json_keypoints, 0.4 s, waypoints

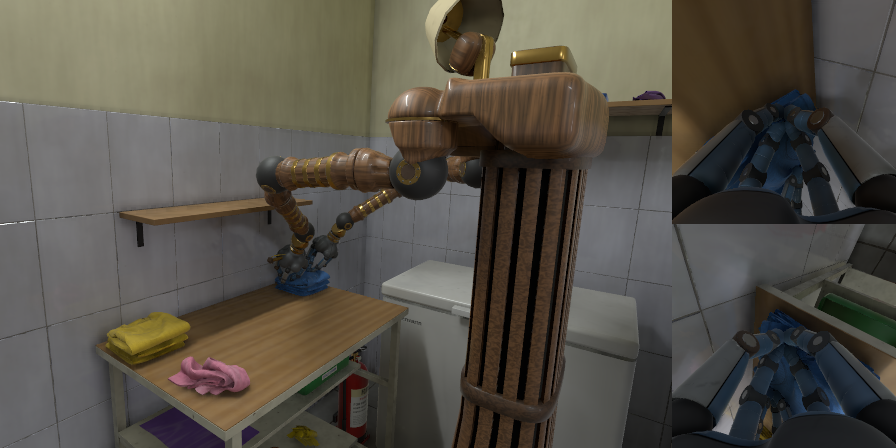R 836 -315 69, 54 19 -82, -75 56 -36, 6, tips 0 -12 181, 12 -1 181, -3 14 181, -11 -1 181. L 833 -140 67, 54 -20 -82, 76 53 37, 5, tips 0 12 181, 12 1 183, -4 -13 181, -14 0 182. Base. Camera -273 1060 592, 57 -81 -17, -81 -58 3
{"right": {"points": [771.6, -338.1, 167.9, 845.7, -322.3, 73.9, 826.1, -307.7, 64.5], "thumb": [0.0, -12.2, 181.2], "index": [12.3, -0.6, 181.3], "middle": [-3.0, 13.6, 180.6], "ring": [-10.9, -0.7, 181.2]}, "left": {"points": [768.5, -116.4, 165.1, 842.3, -133.5, 71.2, 823.3, -146.5, 62.0], "thumb": [0.0, 11.6, 181.5], "index": [12.2, 0.8, 182.8], "middle": [-4.2, -12.8, 180.8], "ring": [-14.2, -0.3, 181.8]}, "base": [0.0, 0.0, 0.000]}

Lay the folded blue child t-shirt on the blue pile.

{"right": {"points": [771.2, -338.5, 168.9, 843.0, -320.9, 73.9, 828.0, -309.8, 66.7], "thumb": [0.0, -5.6, 178.0], "index": [1.3, 0.4, 180.3], "middle": [-0.3, 1.0, 179.5], "ring": [-0.9, 0.3, 180.2]}, "left": {"points": [768.2, -115.9, 167.1, 840.1, -133.8, 72.2, 824.8, -144.3, 64.7], "thumb": [0.0, -0.4, 177.8], "index": [-2.9, -0.1, 178.1], "middle": [0.4, -1.5, 176.5], "ring": [1.7, 0.3, 177.9]}, "base": [-0.1, 0.0, 0.000]}
